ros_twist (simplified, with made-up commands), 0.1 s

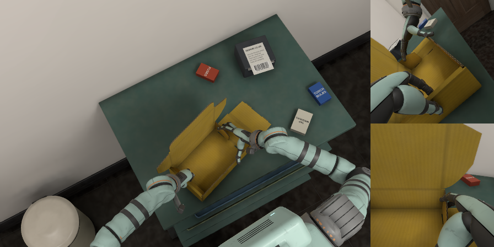R 453 -192 833, 4 66 -75, 98 -16 -10, 81, tips 15 -31 89, 19 111 89, 0 112 89. L 430 -1 829, -1 4 -100, -30 95 4, 0, tips 12 -36 106, 16 -60 105, 5 -38 53. Base. Camera 37 166 2469, 33 -16 -93, -56 -82 -5

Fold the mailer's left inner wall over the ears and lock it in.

right_twist: {linear: {x: 0.000, y: 0.000, z: 0.000}, angular: {x: 0.00, y: 0.00, z: 0.00}}
right_gripper: {position: 0.081}
right_thumb: {thumb_x: 0.000, thumb_y: 0.000, thumb_z: 0.000}
right_index: {index_x: 0.000, index_y: 0.000, index_z: 0.000}
right_middle: {middle_x: 0.000, middle_y: 0.000, middle_z: 0.000}
left_twist: {linear: {x: -0.010, y: 0.002, z: -0.018}, angular: {x: 0.18, y: 0.04, z: 0.03}}
left_gripper: {position: 0.000}
left_thumb: {thumb_x: -0.010, thumb_y: 0.050, thumb_z: 0.040}
left_index: {index_x: -0.010, index_y: -0.050, index_z: 0.030}
left_middle: {middle_x: 0.000, middle_y: 0.000, middle_z: 0.000}
cmd_vel: {linear: {x: 0.000, y: 0.000}, angular: {z: 0.00}}
